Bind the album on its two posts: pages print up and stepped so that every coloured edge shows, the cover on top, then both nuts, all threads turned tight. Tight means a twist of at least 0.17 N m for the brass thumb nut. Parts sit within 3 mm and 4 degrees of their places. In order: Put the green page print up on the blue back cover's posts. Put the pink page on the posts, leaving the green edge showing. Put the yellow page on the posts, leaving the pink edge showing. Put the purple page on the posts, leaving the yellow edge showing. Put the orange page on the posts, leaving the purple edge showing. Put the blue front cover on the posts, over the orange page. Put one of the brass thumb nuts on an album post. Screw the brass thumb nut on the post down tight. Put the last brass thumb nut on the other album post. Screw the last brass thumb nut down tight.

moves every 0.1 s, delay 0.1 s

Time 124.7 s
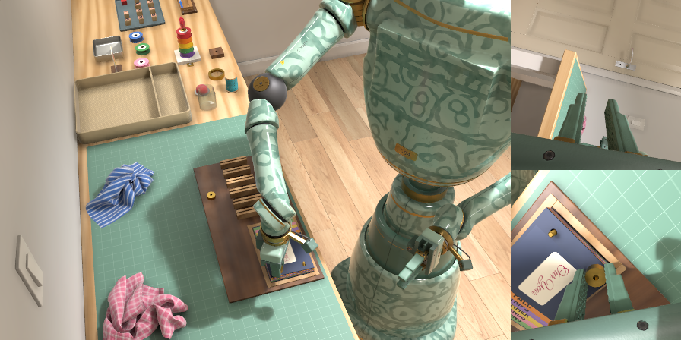C544 R499774442502600500461501408022e497690508 L567764423430510429493400493024e667724482

R500500501502559500500e500496497
R500500501501558500500
R500500501501558500500
R500500501501558500500
R500500501501559500500
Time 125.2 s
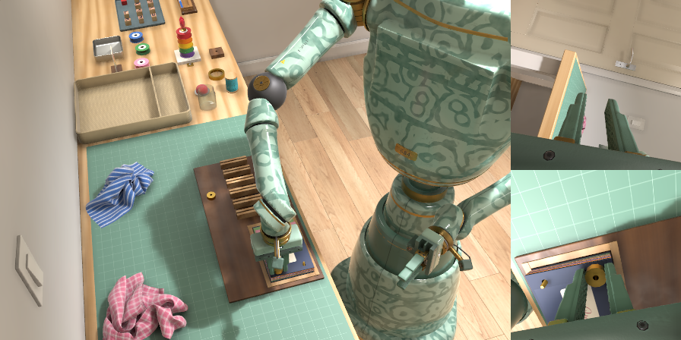C544 R499774442502600500401502487023e497689507 L567764423430510429493400493024e667724482

R500500501501559500500e500497497
R500500501502559500500
R500500501502558500500
R500500501501558501500
R500500501501558501500
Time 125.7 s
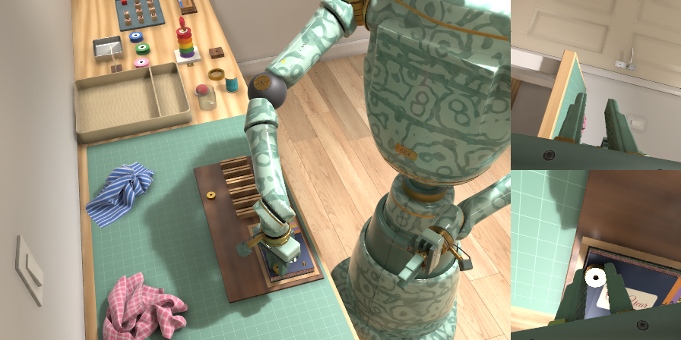C544 R499774442502600501440501580023e497688507 L567764423430510429493400493024e667724482

R500500501501559501500e499496497
R500500501501559500500
R500500501501558500500
R500500501501554500500
R500500501501535500500
